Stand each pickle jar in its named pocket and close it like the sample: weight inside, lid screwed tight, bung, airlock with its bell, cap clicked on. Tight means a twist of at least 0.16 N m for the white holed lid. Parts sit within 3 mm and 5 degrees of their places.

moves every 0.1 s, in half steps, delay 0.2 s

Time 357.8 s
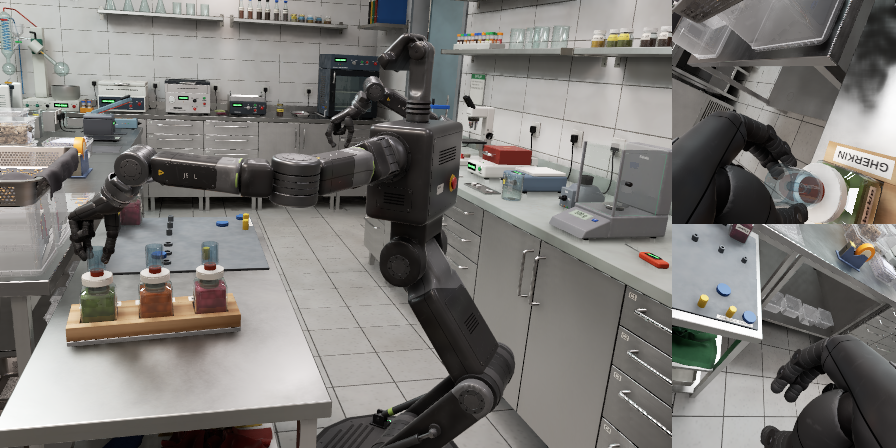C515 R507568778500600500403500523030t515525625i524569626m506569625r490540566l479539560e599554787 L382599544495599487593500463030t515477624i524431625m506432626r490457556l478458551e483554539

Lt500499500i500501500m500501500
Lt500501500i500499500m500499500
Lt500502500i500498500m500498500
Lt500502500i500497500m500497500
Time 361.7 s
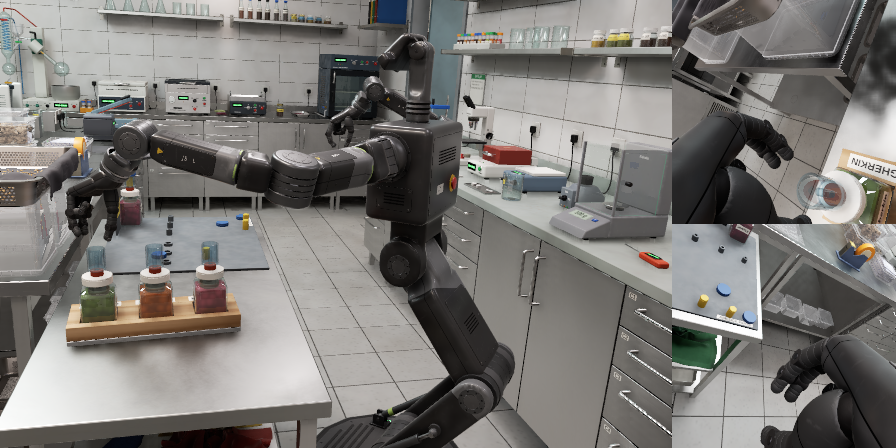C515 R507568778500600500403500523030t515525625i524569626m506569625r490540566l479539560e599554787 L382587544495599487593500463052t515487624i524420625m506419626r490460566l478461560e482554540

L513502563502502499500t500495500i500505500m500506500
L522506592502504499500
L526510605504504499500t500495500i500504500m500505500
L527514615503506497500i500501500m500502499
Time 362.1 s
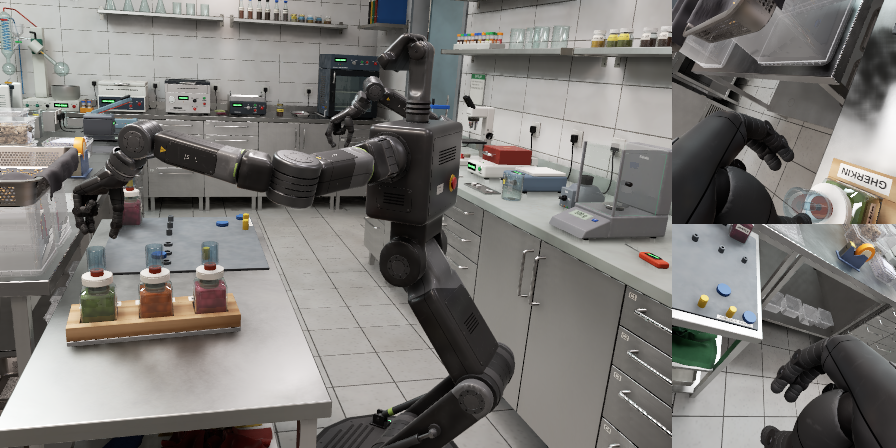C515 R506568777500600500403500523030t515525625i524569626m506569625r490540566l479539560e599554787 L384587552495599487593500462046t515484625i524423625m506423626r490460566l478461560e483554540

L525516616503506497500t500493499i499503500m500504499r500500498l501499498
L525520616503506497500t500499500i500501500m500501500r500500501l501500500
L525522616506504498500m500499500r500500501
L527524615506504498500l500500501
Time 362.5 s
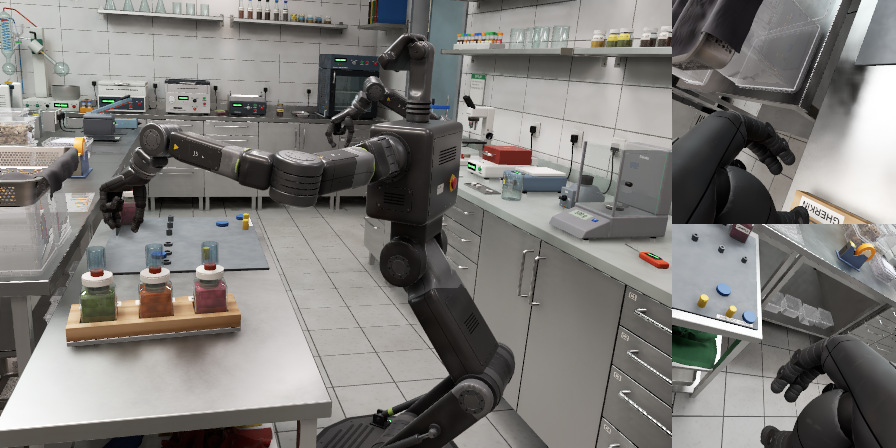C515 R507568778500600500403500523030t515525625i524569626m506569625r490540566l479539560e599554787 L389590574496599489591500459036t515478624i523427625m506428625r490460565l479461559e484553539

L526526613504504499500m500499500
L526528611504506499500
L526532611503506497500
L525534609503504497500e459518531
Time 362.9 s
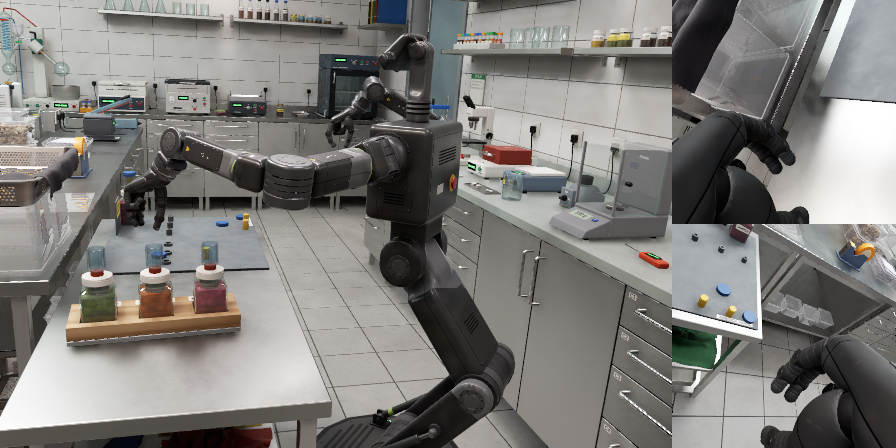C515 R507568778500600500403500523030t515525625i524569626m506569625r490540566l479539560e599554787 L394596596496600492590500457039t515480624i524426625m506426625r490460566l479461560e480556541

L525536609504504499500e459520536
L523534608504506499500
L525540609503506497500
L525542609504504499500
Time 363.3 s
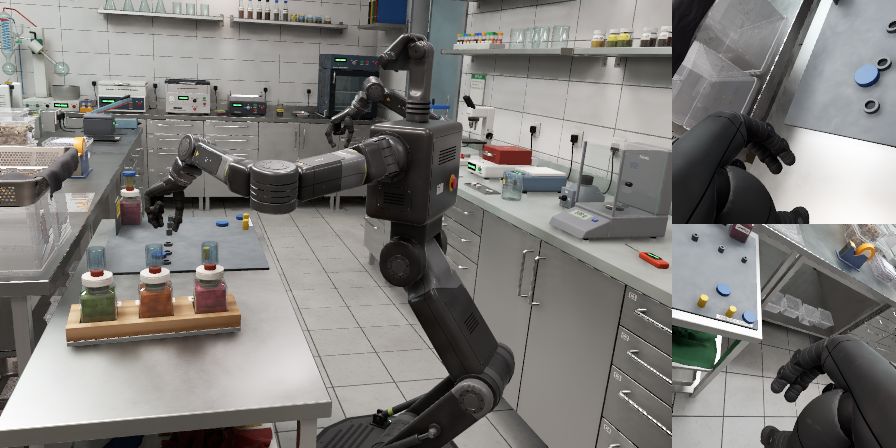C515 R506568778500600500403500523030t515525625i524569626m506569625r490540566l479539560e599554787 L400603618497600495589500454039t515480625i524426625m506426625r490460566l479461560e473560547

L525546608504504499500
L526546605504504499500
L526546605504506499500
L526548605504506499500e462536568
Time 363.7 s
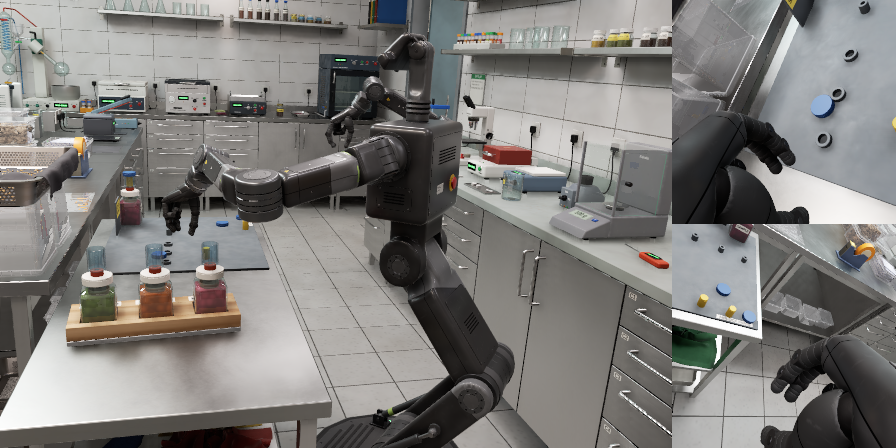C515 R506568778500600500403500523030t515525625i524569626m506569625r490540566l479539560e599554787 L405611640499600497587500451039t515480625i524426625m506426625r490460566l479461560e464567557

L522548600e465534571
L519542584504504499500
L516534564
L509520535
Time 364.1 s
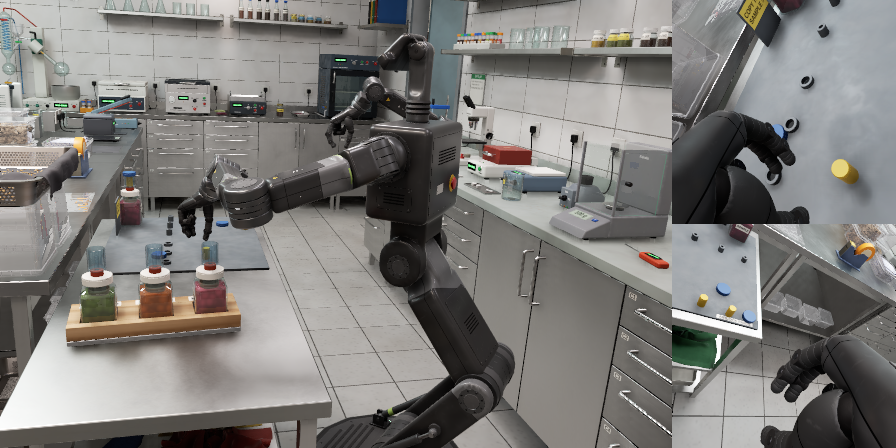C515 R507568778500600500403500523030t515525625i524569626m506569625r490540566l479539560e599554787 L409621660500600499585500448039t515480625i524426625m506426625r490460566l479461560e456575571

L504506511
hold
L501498498
hold
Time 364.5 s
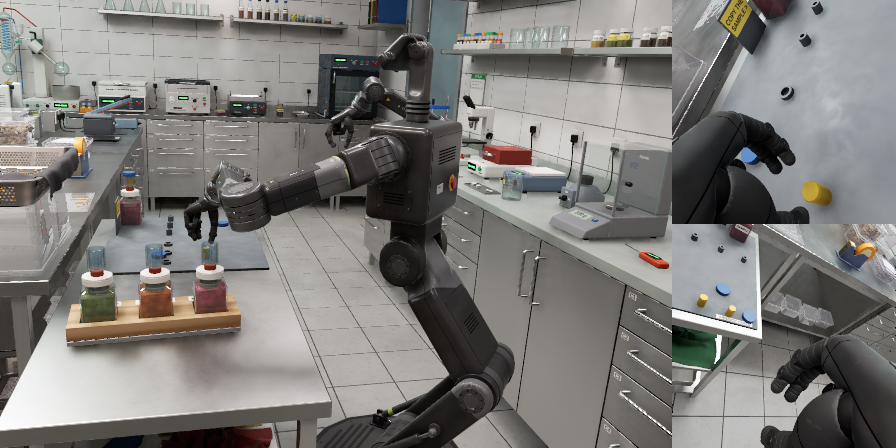C515 R506568778500600500403500523030t515525625i524569626m506569625r490540566l479539560e599554787 L411625667500600500585500447039t515480625i524426625m506426625r490460566l479461560e454578577

hold
hold
L501500496
hold
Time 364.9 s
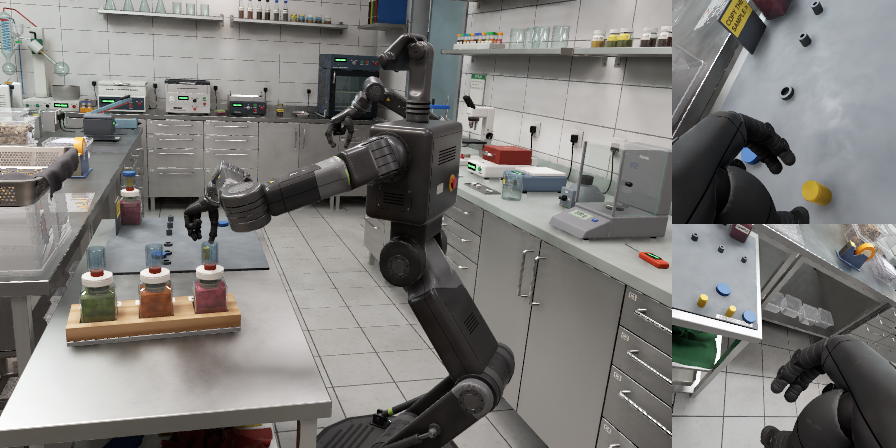C515 R506568778500600500403500523030t515525625i524569626m506569625r490540566l479539560e599554787 L411625667500600500585500447039t515480625i524426625m506426625r490460566l479461560e454578577

L501498496
hold
hold
hold
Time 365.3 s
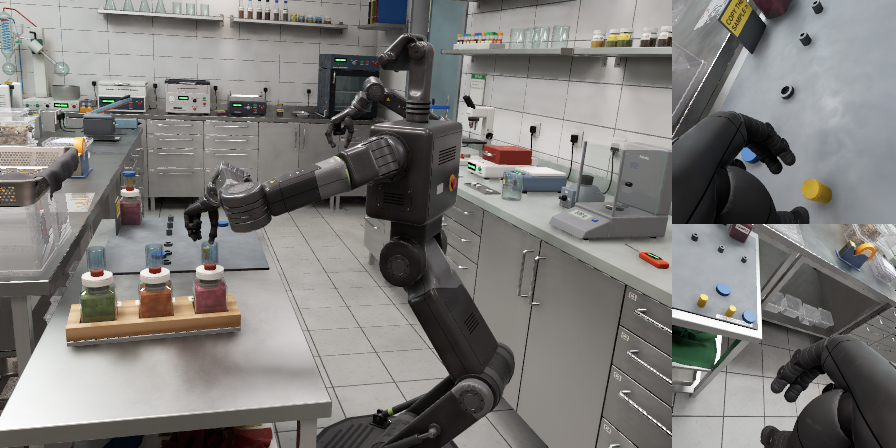C515 R506568778500600500403500523030t515525625i524569626m506569625r490540566l479539560e599554787 L411625666500600500585500447039t515480625i524426625m506426625r490460566l479461560e455578577

hold
hold
hold
hold
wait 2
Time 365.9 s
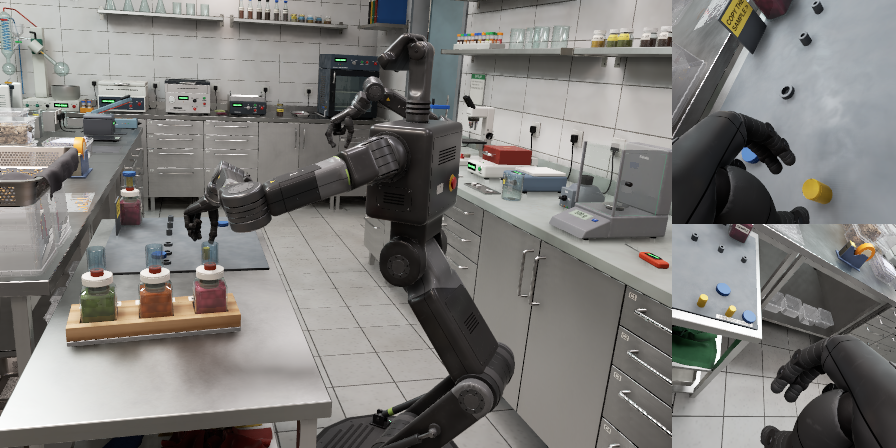C515 R506568778500600500403500523030t515525625i524569626m506569625r490540566l479539560e599554787 L411625666500600500585500447039t515480625i524426625m506426625r490460566l479461560e455578577

hold
hold
hold
hold
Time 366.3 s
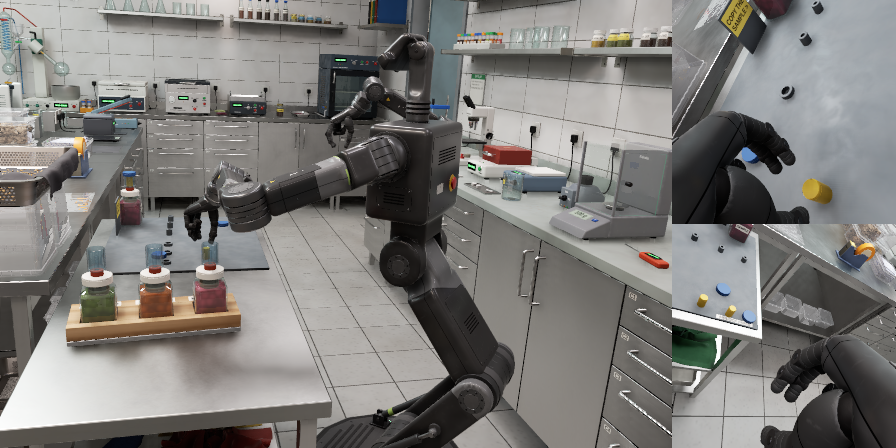C515 R506568778500600500403500523030t515525625i524569626m506569625r490540566l479539560e599554787 L411625666500600500585500447039t515480625i524426625m506426625r490460566l479461560e455578577

hold
hold
hold
L500502500
